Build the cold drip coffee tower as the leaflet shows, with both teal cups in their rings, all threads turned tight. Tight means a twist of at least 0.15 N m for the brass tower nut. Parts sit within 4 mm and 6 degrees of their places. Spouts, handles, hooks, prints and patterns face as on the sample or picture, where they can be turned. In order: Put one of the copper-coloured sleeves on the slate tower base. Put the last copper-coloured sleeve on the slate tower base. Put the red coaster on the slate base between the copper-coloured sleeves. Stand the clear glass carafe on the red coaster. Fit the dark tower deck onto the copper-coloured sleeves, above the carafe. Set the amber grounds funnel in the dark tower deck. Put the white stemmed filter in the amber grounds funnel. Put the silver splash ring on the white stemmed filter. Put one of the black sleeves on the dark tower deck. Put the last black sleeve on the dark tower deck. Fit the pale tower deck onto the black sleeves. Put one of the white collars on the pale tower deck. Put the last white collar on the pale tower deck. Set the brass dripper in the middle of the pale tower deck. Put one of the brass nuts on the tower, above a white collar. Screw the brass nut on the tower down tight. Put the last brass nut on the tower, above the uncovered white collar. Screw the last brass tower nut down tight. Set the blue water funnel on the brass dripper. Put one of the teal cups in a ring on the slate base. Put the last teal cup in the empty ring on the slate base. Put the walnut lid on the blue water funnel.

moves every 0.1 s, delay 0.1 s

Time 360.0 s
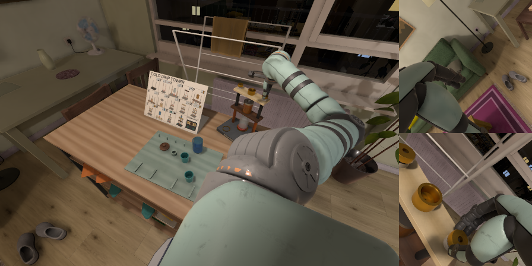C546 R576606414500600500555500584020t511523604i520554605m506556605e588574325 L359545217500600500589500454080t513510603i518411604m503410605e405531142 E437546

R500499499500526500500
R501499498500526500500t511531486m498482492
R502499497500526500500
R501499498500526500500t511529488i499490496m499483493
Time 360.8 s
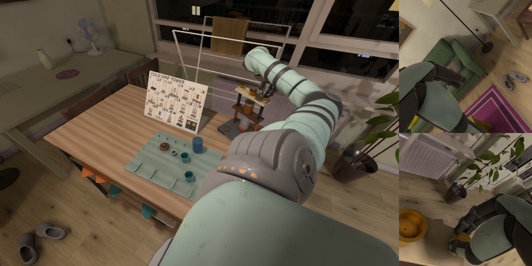C546 R577606414500600500598500520005t517533602i519544602m506556605e579567339 L359545217500600500589500454080t513510603i518411604m503410605e405531142 E437546

R499497498500508501500t494484504i501505501m500511503
Rt496484503i501509501m500511502
R500498498500501500500t499488501i500511501m500509500
Rt501492501i500509501m500504500
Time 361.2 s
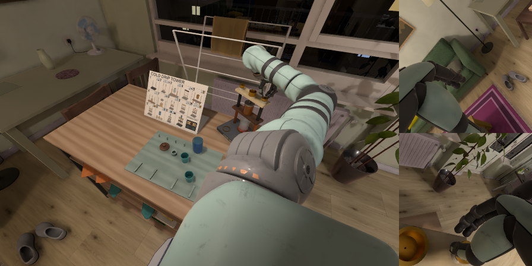C546 R577606414500600500600500506018t512524603i520551604m505558605e577565341 L359545217500600500589500454080t513510603i518411604m503410605e405531142 E437546

Rt501496501
hold
Ri500501500
R500498498t500497500i500504500m500503500
R499498495i500504500
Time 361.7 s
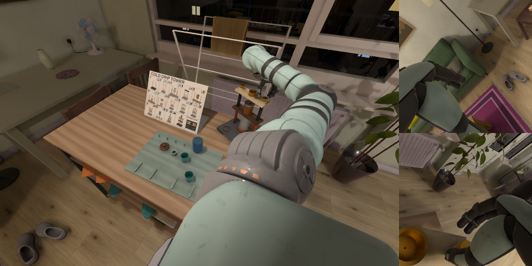C546 R576606414500600500600500505032t512517605i520560605m505562605e577565342 L359545217500600500589500454080t513510603i518411604m503410605e405531142 E437546

R498498492
R497497491
R498497492
R497497492t501500500
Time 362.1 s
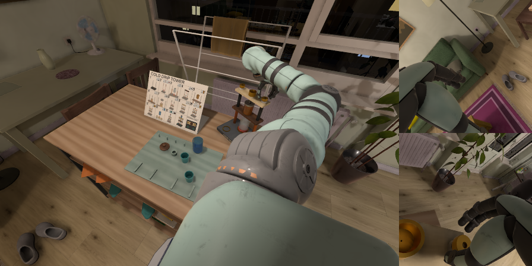C546 R576606411500600500600500505038t512514605i520564605m505565605e578564340 L359545217500600500589500454080t513510603i518411604m503410605e405531142 E437546

R498498494500488500500t501504500m500499500
R499498497500468500500t501510499i500497500m500497500
R500499498500454500500t500503500i500499500m500499500
R501498498500449500500t500498500i500499500m500499500
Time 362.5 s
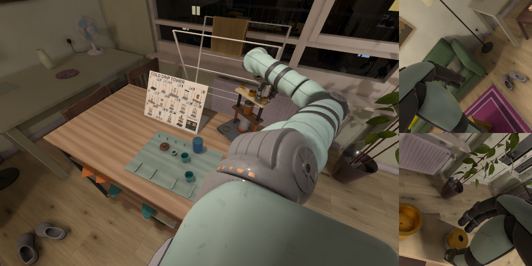C546 R575606409500600500596500528033t513518604i520564605m505564605e583569334 L359545217500600500589500454080t513510603i518411604m503410605e405531142 E437546

R501498498500448500500
R500498499500448500500
R500498499500448501500
R500499500500448501500
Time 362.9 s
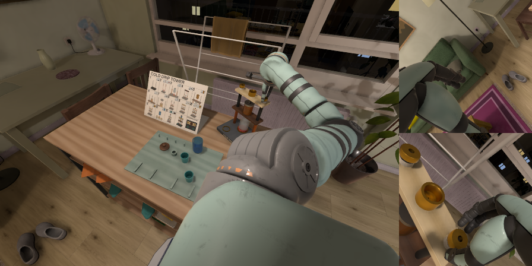C546 R575605410500600499549501587034t513517604i520563605m505563605e589578321 L359545217500600500589500454080t513510603i518411604m503410605e405531143 E437546

R500499500501460500500
R500499500501481500500
hold
hold
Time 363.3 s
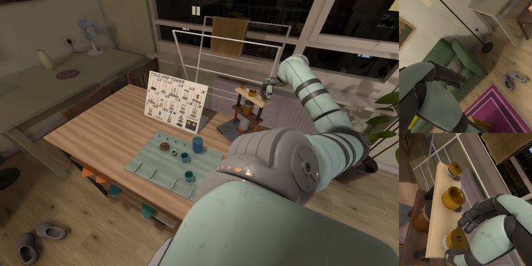C546 R575605409500600500495500600034t513516604i520563605m505563605e590580317 L359545217500600500589500454080t513510603i518411604m503410605e405531142 E437546

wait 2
Rt500501500i500498500m500499500
Rt500506499m500498500
R500499499t500501500i500499500m500499500
Rt500507499i500497500m500497499
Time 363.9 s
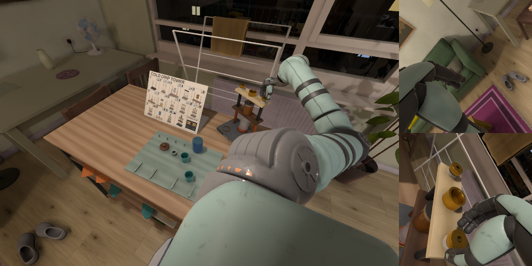C546 R575605409500600500495500600031t513518604i520561605m505562605e590580317 L359545217500600500589500454080t513510603i518411604m503410605e405531142 E437546

Rt500501500i500498500m500498500
Ri500496500m500496500
R500498499t500498501i500496501
Ri500496500m500496500
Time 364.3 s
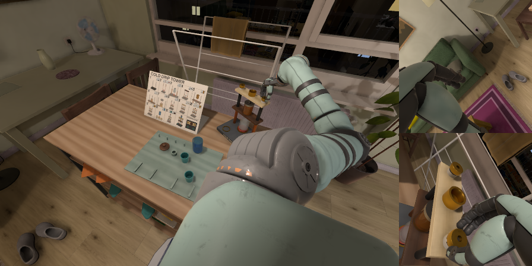C546 R575606409500600500495500600026t513520604i520558605m505558605e590580317 L359545217500600500589500454080t513510603i518411604m503410605e405531143 E437546

Rt500499500i500499500m500501500
Rt501514497i499494498m500495498
Rt503528490i498487495m500489495
Rt504535484i498482493m499484493
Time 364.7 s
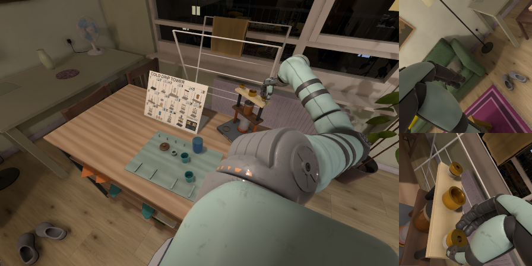C546 R575606409500600500495500600024t513520604i520556605m505557605e590580317 L359545217500600500589500454080t513510603i518411604m503410605e405531142 E437546

R499498499500501500500t504530487i498484494m499486494
R500498499500510500500t504531486i498482494m500484494
R500498500500519500500t505532485i497482493m500483493
R500499500500523500500
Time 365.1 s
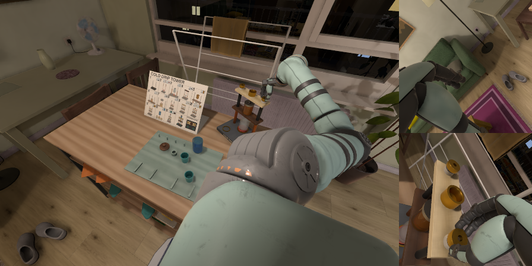C546 R575606409500600500505500600020t510523604i521555605m505556604e590580317 L359545217500600500589500454080t513510603i518411604m503410605e405531142 E437546

R500499499500524500500t508533485i496483494
R501499499500524500500
R502499499500523500500t508526490i498488496m501486494
R502499499500518500500t504509498i499496499m501495499
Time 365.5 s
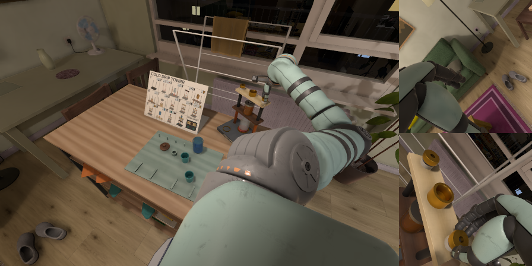C546 R575606409500600500539500592019t506524603i520553605m504556605e591578318 L359545217500600500589500454080t513510603i518411604m503410605e405531142 E437546

R502499498500512500500t502499500i500501500m500501500
R501499498500506500500t503498500i500502500m499501500
Rt504498501i500502500m499501500
Rt502498501i499502500m499502500
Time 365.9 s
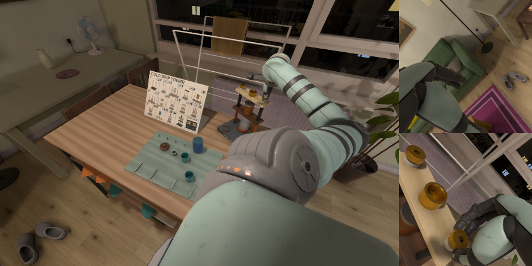C546 R575606409500600500553500585023t507521603i521555605m504558605e590576320 L359545217500600500589500454080t513510603i518411604m503410605e405531142 E437546

Rt501496500i499504500m499504500
Ri499504500m500503500
Ri500503499m500500499
Rt502498500i500501500m501499500
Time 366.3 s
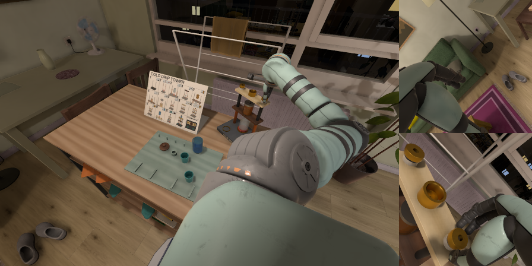C546 R575606409500600500553500585031t508518604i520560605m504562605e589576321 L359545217500600500589500454080t513510603i518411604m503410605e405531142 E437546

R499494500t503499500
R499486499t503500501i500500501
R495480497500499500500t503501501m501500500e499498503
R484478495500495500500i500501500e495506505
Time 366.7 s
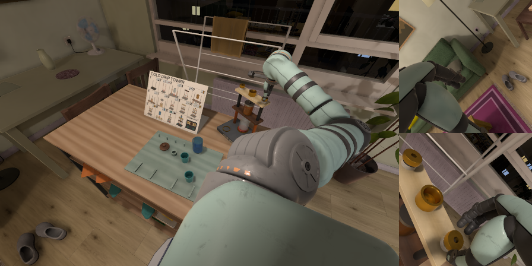C546 R575602409500600500552500585032t511517604i520560605m504561605e590575321 L359545217500600500589500454080t513510603i518411604m503410605e405531142 E437546

R472485492500491500500t501495500i500506500m501506500e495507504
R460498488500487500500t501489500i500512500m500512500e497506501
R454510485500485500500t500484500i500516500m500516500e497508499
R452517485500485500500t500486500i500513500m500513500e496512499
